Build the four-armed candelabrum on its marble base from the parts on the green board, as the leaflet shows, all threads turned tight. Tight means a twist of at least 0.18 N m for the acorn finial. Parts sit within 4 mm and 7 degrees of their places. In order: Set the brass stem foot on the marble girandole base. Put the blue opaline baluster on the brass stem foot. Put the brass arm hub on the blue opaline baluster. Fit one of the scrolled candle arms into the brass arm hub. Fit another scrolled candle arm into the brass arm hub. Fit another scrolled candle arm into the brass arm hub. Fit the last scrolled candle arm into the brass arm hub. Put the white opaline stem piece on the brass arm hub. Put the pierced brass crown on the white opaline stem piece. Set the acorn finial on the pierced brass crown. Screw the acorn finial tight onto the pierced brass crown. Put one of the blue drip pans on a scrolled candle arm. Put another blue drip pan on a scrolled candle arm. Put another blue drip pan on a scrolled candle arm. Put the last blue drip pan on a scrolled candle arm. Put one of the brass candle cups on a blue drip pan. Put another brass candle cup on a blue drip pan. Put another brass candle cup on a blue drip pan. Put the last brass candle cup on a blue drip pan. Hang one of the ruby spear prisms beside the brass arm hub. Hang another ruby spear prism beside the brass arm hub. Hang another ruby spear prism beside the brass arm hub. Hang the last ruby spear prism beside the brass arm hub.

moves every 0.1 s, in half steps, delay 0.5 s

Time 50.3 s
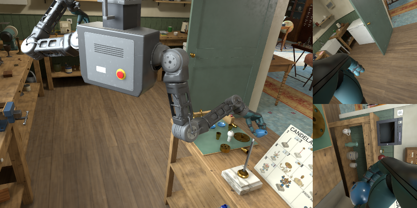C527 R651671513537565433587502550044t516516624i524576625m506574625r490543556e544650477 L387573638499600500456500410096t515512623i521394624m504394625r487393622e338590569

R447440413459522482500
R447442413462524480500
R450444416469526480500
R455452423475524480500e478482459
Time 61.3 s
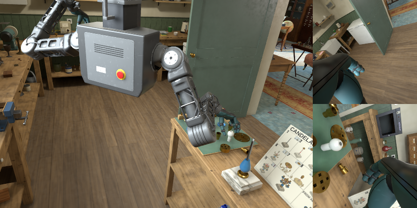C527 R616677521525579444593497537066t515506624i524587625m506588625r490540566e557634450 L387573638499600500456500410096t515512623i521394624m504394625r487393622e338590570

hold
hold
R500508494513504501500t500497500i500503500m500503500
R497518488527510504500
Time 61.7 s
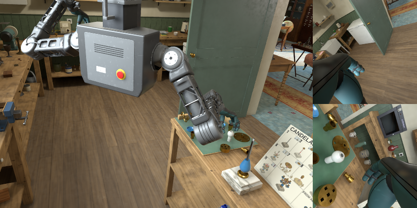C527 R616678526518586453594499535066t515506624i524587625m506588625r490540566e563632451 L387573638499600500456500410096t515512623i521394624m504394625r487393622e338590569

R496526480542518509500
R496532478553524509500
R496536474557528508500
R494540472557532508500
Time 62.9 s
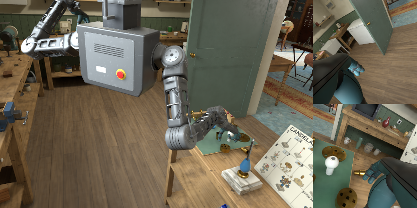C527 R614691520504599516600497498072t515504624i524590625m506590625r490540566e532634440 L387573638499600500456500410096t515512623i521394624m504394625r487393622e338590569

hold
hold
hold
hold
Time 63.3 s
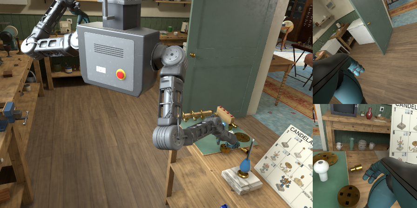C527 R613697517509591540597500477072t515504624i524590625m506590625r490540566e521634439 L387573638499600500456500410096t515512623i521394624m504394625r487393622e338590570

R508514516
R517528532
R518536540500502500500
R513538534e520524535
R508536520e522512519
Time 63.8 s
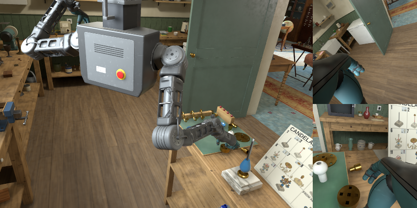C527 R612698517510590542597500476072t515504624i524590625m506590625r490540566e521634439 L387573638499600500456500410096t515512623i521394624m504394625r487393622e338590570

R505530513e519506510
R502518506498500501500e507504506
Re501502504
hold
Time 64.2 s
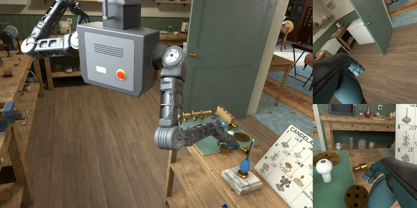C527 R615703523510590542597500475072t515504624i524590625m506590625r490540566e523638444 L387573638499600500456500410096t515512623i521394624m504394625r487393622e338590570

hold
R499500498t500506500i500495500m500495500
R499500496
R499500496502500499500t500506500i500495500m500495500
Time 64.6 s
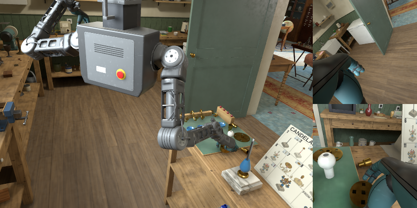C527 R616709525510591541597501475072t515504624i524590625m506590625r490540566e527640447 L387573638499600500456500410096t515512623i521394624m504394625r487393622e338590569

Rt500505500i500495500m500495500
Rt500505500i500495500m500495500
Ri500495500m500495500
Rt500499500i500495500m500495500
Ri500500499m500495500
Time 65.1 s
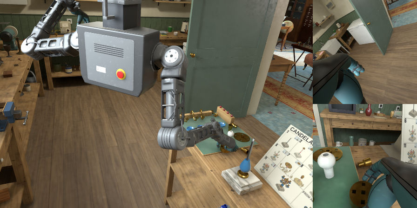C527 R616709525510591541597501475064t515508624i524586625m506587625r490540566e526640447 L387573638499600500456500410096t515512623i521394624m504394625r487393622e338590569

Rt500505500i500498500m500499500
Rt501516499i500495500m500497500r500501498
Rt501525496i499490499m500492498r500500497
Rt502524496i499489498m500490497r500500497
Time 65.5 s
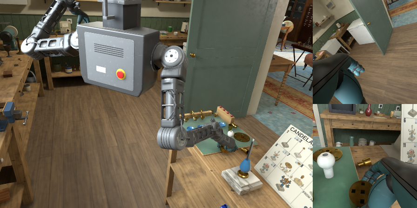C527 R616709525510590542597500475055t515511624i524581626m506581625r490540566e526640447 L387573638499600500456500410096t515512623i521394624m504394625r487393622e338590569

Rt502524496i499486498m500488497r500500497
Rr500500497
R500494500r500500497
R500472500r500500497
R503442497500498500500
R512412487500494500500i498487498r500501498
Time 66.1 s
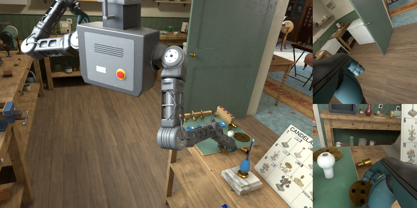C527 R616709525510590542597500475051t515514624i524580625m506579625r490540563e526640447 L387573638499600500456500410096t515512623i521394624m504394625r487393622e338590569

R518392474500490500500e535450437
R522380468500488500500e543436429
R525378465500486500500r500501499e544430431
R526380466500486500500e539428440
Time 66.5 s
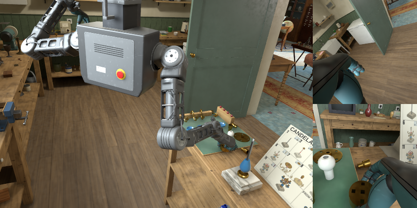C527 R616705525510590542597500475051t515513624i524579625m506579625r490540559e526640447 L387573638499600500456500410096t515512623i521394624m504394625r487393622e338590569

R525380465500486500500e515452462
R526378466500486500500r500501499e490490491
R524382463500486500500e483510505
R521388449502486499500e480520514
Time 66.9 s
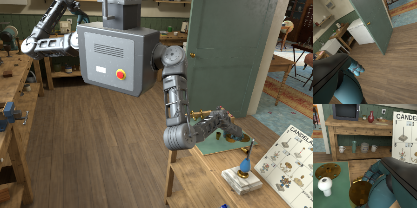C527 R619683519508590542598500482051t515513624i524579625m506579625r490541557e532631435 L387573638499600500456500410096t515512623i521394624m504394625r487393622e338590570

R516398431500486500500e478514509
R505422408500486500500e462514508
R495448393499486498500e450502498
R485474379500488500500e439508504
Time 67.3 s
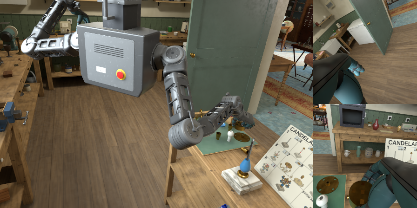C527 R624658512503590543600500492051t515513624i524579625m506579625r490543556e535621427 L387573638499600500456500410096t515512623i521394624m504394625r487393622e338590570

R482486376500488500500e444506505
R480496383502486499500
R483506395500488500500
R489520427
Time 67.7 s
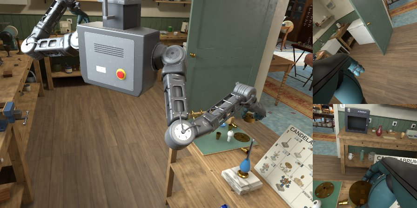C527 R627639496499590543600500502051t515513624i524579625m506579625r490543556e530624429 L387573638499600500456500410096t515512623i521394624m504394625r487393622e338590569

R494530462500498500500
R497524488
hold
R502500499
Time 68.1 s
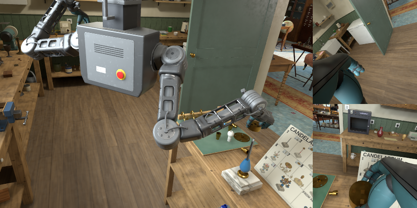C527 R622637471495590543599500511051t515513624i524579625m506579625r490543556e518625430 L387573638499600500456500410096t515512623i521394624m504394625r487393622e338591570

hold
hold
R500500500500498500500
R501502502
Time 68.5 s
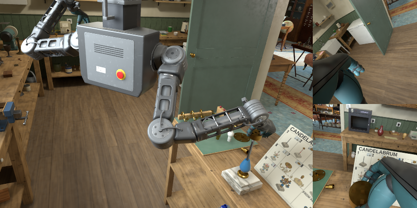C527 R621642464495590543599500513051t515513624i524579625m506579625r490543556e514624430 L387573638499600500456500410096t515512623i521394624m504394625r487393622e338590570

R501506502500498500500
R501508502
R500510500
R500510500
R500510500
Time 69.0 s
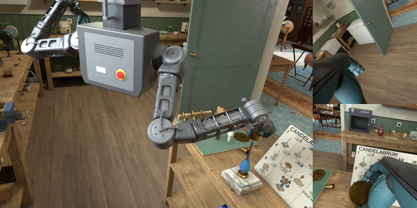C527 R621642464494590543599500514051t515513624i524579625m506579625r490543556e514624430 L387573638499600500456500410096t515512623i521394624m504394625r487393622e338590570

R500508500
R502508499
R502508499
R500510500
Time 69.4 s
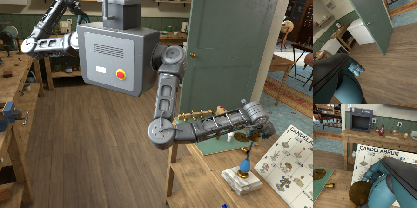C527 R621644464494590543599500514051t515513624i524579625m506579625r490543556e514625430 L387573638499600500456500410096t515512623i521394624m504394625r487393622e338590570

R500510500
R500510500
R501508497
hold
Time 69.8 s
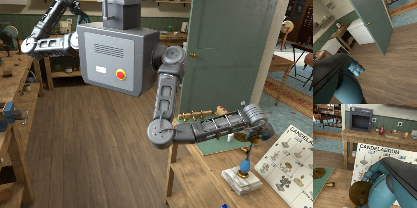C527 R621646464494590543599500514051t515513624i524579625m506579625r490543556e513625431 L387573638499600500456500410096t515512623i521394624m504394625r487393622e338590570

R500502500
hold
hold
R500520500
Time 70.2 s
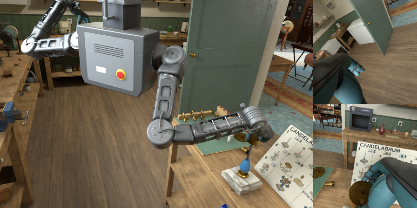C527 R621648464494590543599500514051t515513624i524579625m506579625r490543556e513626431 L387573638499600500456500410096t515512623i521394624m504394625r487393622e338590570

R500542500
R500560500
R500564500
R500564500
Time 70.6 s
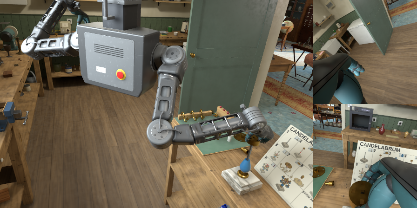C527 R621649464494590543599500514051t515513624i524579625m506579625r490543556e513626432 L387573638499600500456500410096t515512623i521394624m504394625r487393622e338590570

R500560500
R500548500
R499534498500500500500
R502524499
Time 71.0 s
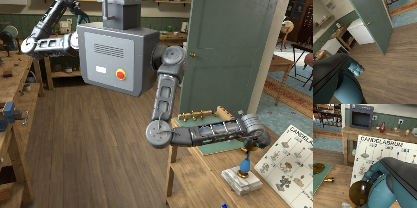C527 R621658464494590543599500514051t515513624i524579625m506579625r490543556e512628434 L387573638499600500456500410096t515512623i521394624m504394625r487393622e338590570

R500520500
R500516500
R500514500
R500510500
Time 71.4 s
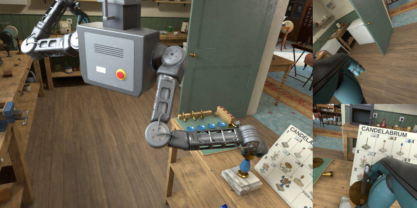C527 R621670464494590543599500515051t515513624i524579625m506579625r490543556e511631437 L387573638499600500456500410096t515512623i521394624m504394625r487393622e338590570

hold
hold
Rt501519497i499490499m500492498
Rt500506500i500497500m500497500
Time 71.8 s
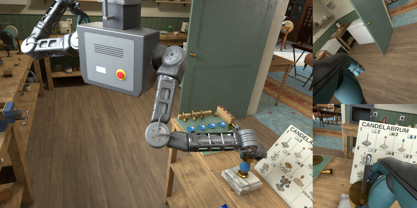C527 R621674464494590543599500515051t515513624i524579625m506579625r490543556e510632439 L387573638499600500456500410096t515512623i521394624m504394625r487393622e338590570

Rt500499500i500501500m500501500
Rt500497500i500503500m500503500
Rt500495500i500505500m500505500
Rt500490500i500511500m500511500r500498504
Rt500493500i500508500m500508500r500499505
Ri500504500r500499505
Rr500499506
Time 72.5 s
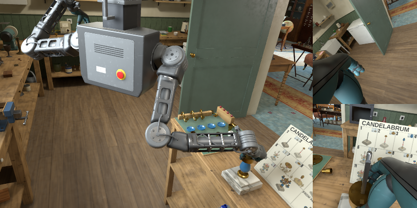C527 R621675464494590543599500515054t515511625i524581625m506580625r490543556e510633439 L387573638499600500456500410096t515512623i521394624m504394625r487393622e338590570

hold
R500498500r500499504
R500480500t500501500
R500456500
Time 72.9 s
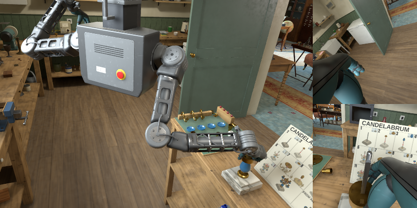C527 R621675464494590543599500515072t515503625i524591625m506590625r490542560e510633439 L387573638499600500456500410096t515512623i521394624m504394625r487393622e338590570

R502432499
R502416499
R502406499
R500404500
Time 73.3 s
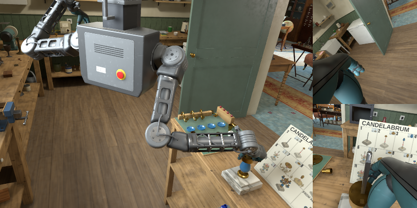C527 R620675464494590543599500514073t515503624i524590625m506590625r490540566e510633439 L387573638499600500456500410096t515512623i521394624m504394625r487393622e338590570

R500418500
R500436500
R500464500
hold
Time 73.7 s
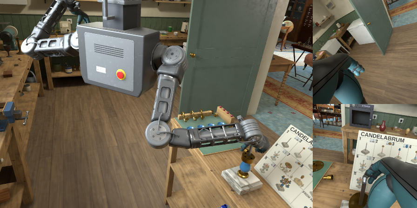C527 R621660464494590543599500514072t515503624i524590625m506590625r490540566e511630435 L387573638499600500456500410096t515512623i521394624m504394625r487393622e338590570

hold
hold
R500500500 B500500501
B503504508
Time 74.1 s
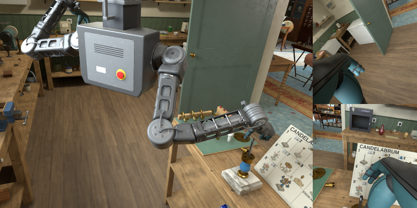C527 R621644464494590543599500514072t515503624i524590625m506590625r490540566e513625430 L387573638499600500456500410096t515512623i521394624m504394625r487393622e338590570

B510510520
B517517535
B524523549
B530528561
B536530569
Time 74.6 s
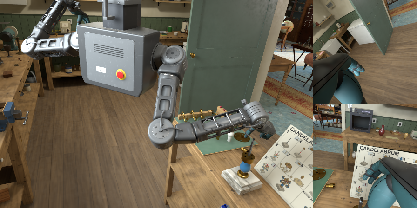C527 R621644464494590543599500515072t515503624i524590625m506590625r490540566e514625430 L386573638499600500457500410096t515512623i521394624m504394625r487393622e338590570

B540531574
B543530576
B543527575
B542523570
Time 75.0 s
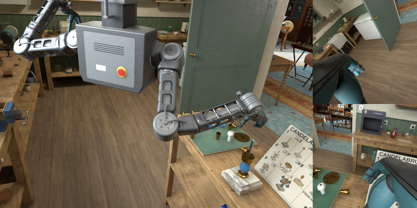C527 R621644492489590542597500525072t515503624i524590625m506590625r490540566e518625443 L369574638499600500467500406096t515512623i521394624m504394625r487393622e330590566

B538518563
B532513552
B524508539
B515505524
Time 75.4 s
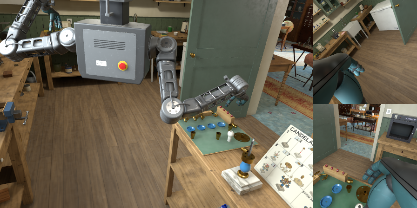C527 R616644547480590539589500546072t515503624i524590625m506590625r490540566e526624475 L339573636499600500488500401096t515512623i521394624m504394625r487393622e316591557

B506502510
hold
hold
hold
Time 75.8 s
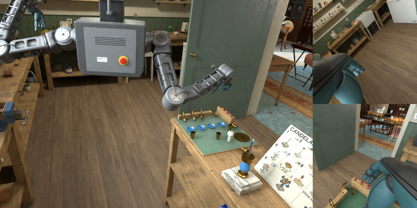C527 R607644591474590535580500560072t515503624i524590625m506590625r490540566e530624506 L319573631499600500505500400096t515512623i521394624m504394625r487393622e309591548

hold
hold
R501504504499498498500t500501500i500499500m500499500
R507524517495488493500t500512500i500488500m500488500
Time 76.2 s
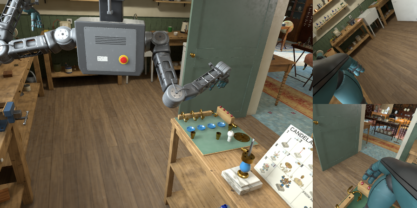C527 R606644597473590534578500562072t515503624i524590625m506590625r490540566e530624514 L316573629499600500508500400096t515512623i521394624m504394625r487393622e308590546

R515546533490474487500
R525570553486460480500t500511500i500489500m500488500
R531588563483450472500t500510500i500488500m500488500
R531600569485444467500t500509500i500488500m500488500
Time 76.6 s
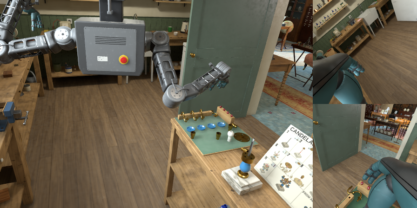C527 R606644597473590534578500562072t515503624i524590625m506590625r490540566e530625514 L316573629499600499508500400096t515512623i521394624m504394625r487393622e308590546

R531604569488442464500t500509500m500493500
R530604570490442463500t500509500i500494500m500495500
R531602569494444464500t500503499i499497499m500498499
R530598566499446464500t501509497i499493498m500493498r500500498
